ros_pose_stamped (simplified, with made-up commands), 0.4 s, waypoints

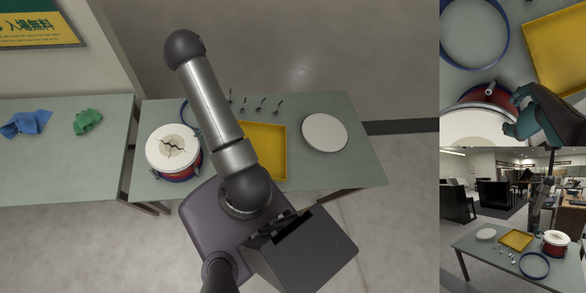R 455 -60 167, 16 80 -58, -11 -57 -81, 43, tips 15 18 124, 24 76 126, 6 76 125, -10 40 66, -21 39 60. Base. Head -33 63. Camera -4 119 1020, 37 -24 -90, -54 -84 0
pose: {position: {x: 0.4548, y: -0.0602, z: 0.1671}, orientation: {x: -0.886, y: 0.084, z: -0.045, w: 0.454}}
gripper: {position: 0.0430}
thumb: {thumb_x: 0.0149, thumb_y: 0.0177, thumb_z: 0.1245}
index: {index_x: 0.0237, index_y: 0.0756, index_z: 0.1258}
middle: {middle_x: 0.0062, middle_y: 0.0757, middle_z: 0.1255}
ring: {ring_x: -0.0098, ring_y: 0.0405, ring_z: 0.0658}
little: {little_x: -0.0214, little_y: 0.0392, little_z: 0.0597}
base: {forward: 0.0000, left: 0.0000, turn_left: 0.000}
head: {pan: -0.572, tilt: 1.107}

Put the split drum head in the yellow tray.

pose: {position: {x: 0.4586, y: -0.0419, z: 0.1653}, orientation: {x: -0.886, y: 0.084, z: -0.045, w: 0.454}}
gripper: {position: 0.0239}
thumb: {thumb_x: 0.0150, thumb_y: 0.0269, thumb_z: 0.1245}
index: {index_x: 0.0237, index_y: 0.0634, index_z: 0.1258}
middle: {middle_x: 0.0061, middle_y: 0.0665, middle_z: 0.1255}
little: {little_x: -0.0209, little_y: 0.0393, little_z: 0.0592}
base: {forward: -0.0002, left: -0.0001, turn_left: 0.000}
